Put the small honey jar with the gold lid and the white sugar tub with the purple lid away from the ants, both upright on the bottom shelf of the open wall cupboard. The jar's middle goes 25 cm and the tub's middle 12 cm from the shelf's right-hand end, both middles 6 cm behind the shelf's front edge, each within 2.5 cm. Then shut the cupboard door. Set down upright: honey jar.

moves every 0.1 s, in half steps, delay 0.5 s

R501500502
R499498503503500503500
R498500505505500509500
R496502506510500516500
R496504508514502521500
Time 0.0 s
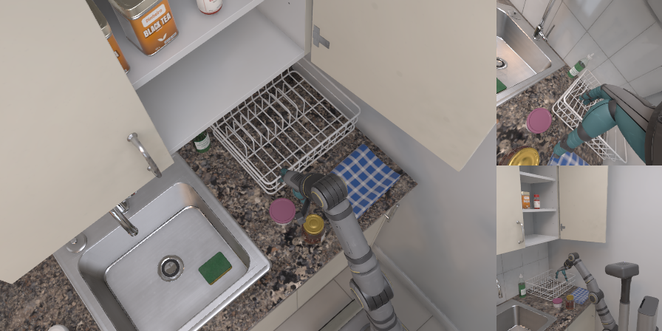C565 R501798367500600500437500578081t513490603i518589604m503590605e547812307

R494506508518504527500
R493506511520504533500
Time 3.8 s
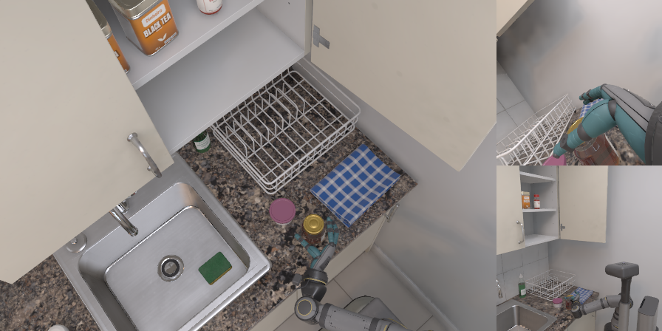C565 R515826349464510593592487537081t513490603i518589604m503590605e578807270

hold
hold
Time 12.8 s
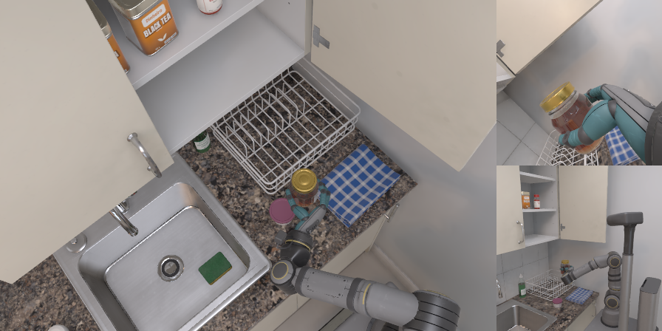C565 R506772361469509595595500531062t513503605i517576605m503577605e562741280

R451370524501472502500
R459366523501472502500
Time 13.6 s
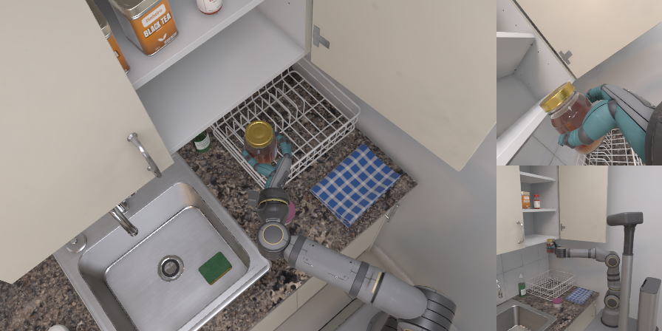C565 R483731371440509579580501560062t513503605i517576605m503577605e560741283

R420504590503460503500
R423518576503470503500
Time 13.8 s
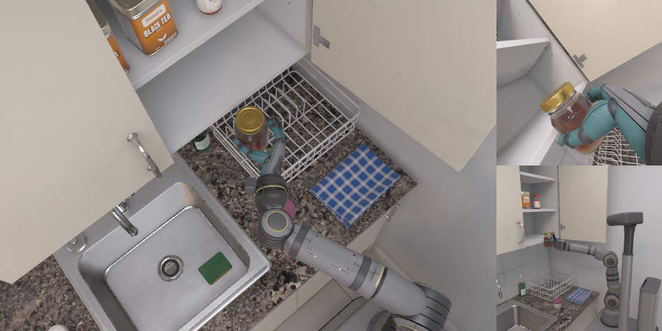C565 R480723372435509575576500565062t513503605i517576605m503577605e557741285

R430520561501480504500
R447516542
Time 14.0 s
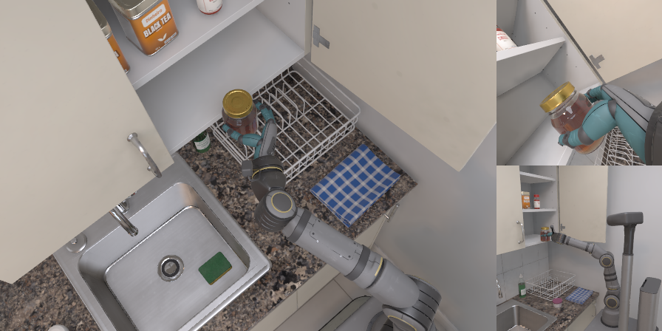C565 R475713376427509567568501574062t513503605i517576605m503577605e553742289

R461512527
R478506514501498502500
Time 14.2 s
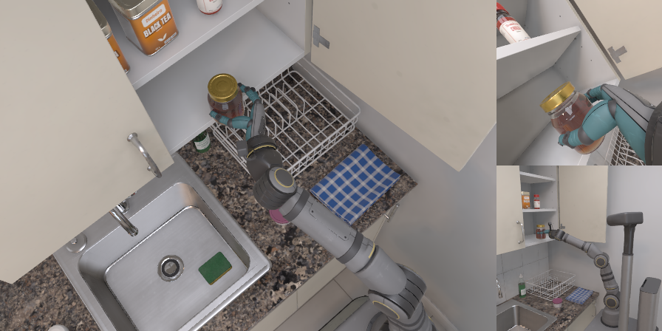C565 R467709384416509554554500584062t513503605i517576605m503577605e547745296

R491502505
hold
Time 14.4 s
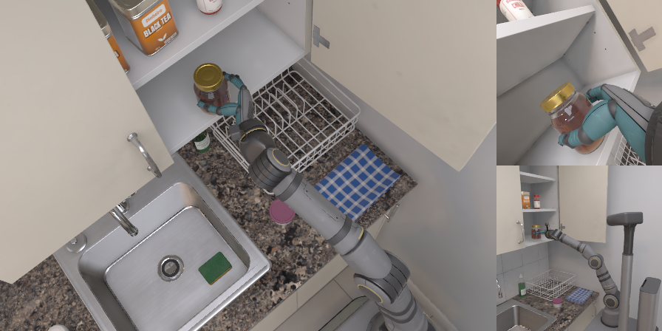C565 R459710391411508545545500589062t513503605i517576605m503577605e541749303

hold
hold
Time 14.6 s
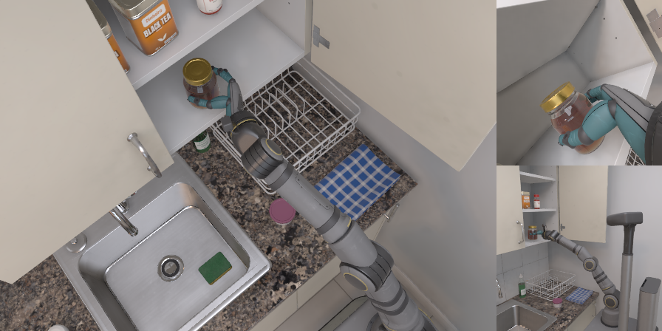C565 R454712396409507542542500591062t513503605i517576605m503577605e535754310

hold
R502502499
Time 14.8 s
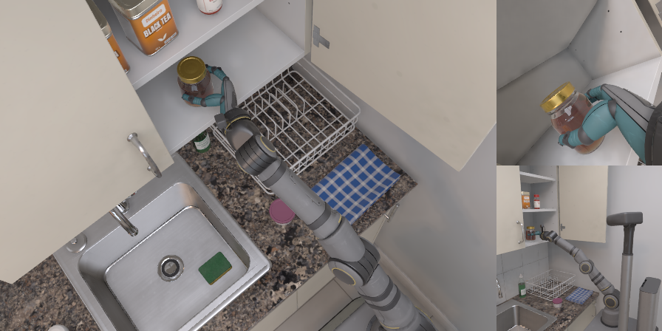C565 R451713397409507541541500591062t513503605i517576605m503577605e531759313

R502506499
R504510499
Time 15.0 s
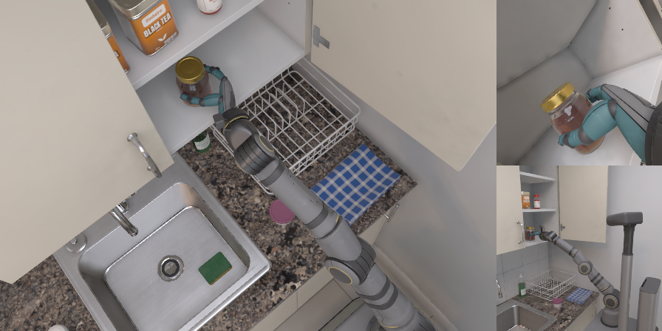C565 R451713397409507541541500591062t513503605i517576605m503577605e530760313

R504512501
R504512501
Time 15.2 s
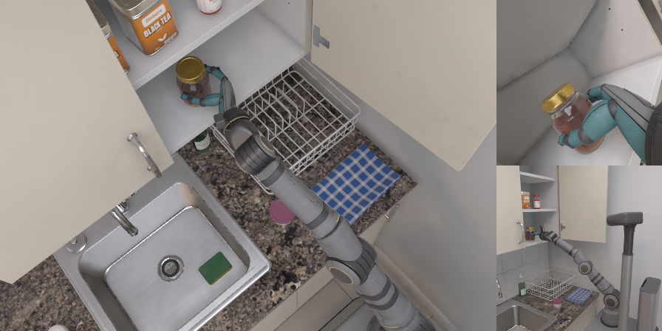C565 R451713397409507541541500591062t513503605i517576605m503577605e530760313

R504514501t502536494i500475498
R503496501
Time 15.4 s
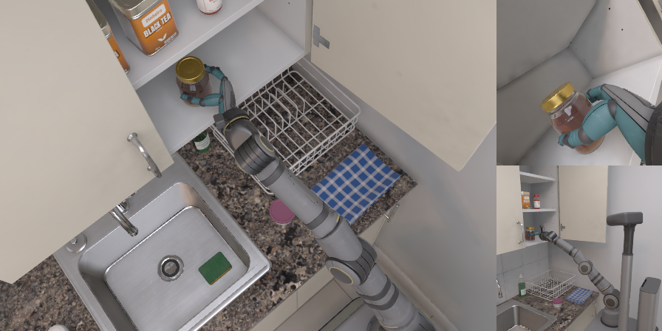C565 R451713397409507541541500591062t513503605i517576605m503577605e530760313

hold
hold
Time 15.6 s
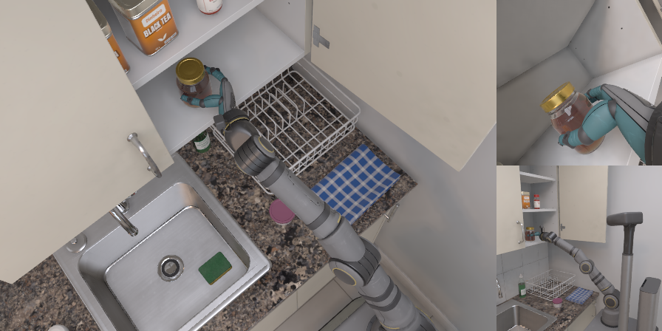C565 R451714397409507541541500591062t513503605i517576605m503577605e532758312

hold
hold
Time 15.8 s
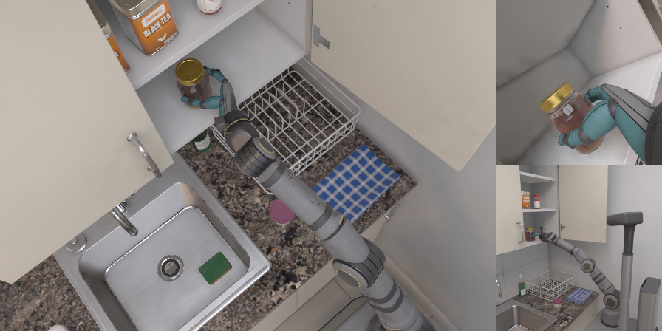C565 R451715397409506541541500591062t513502605i517576605m503577605e534756311

hold
R501500502t502522499i500485500m500492500
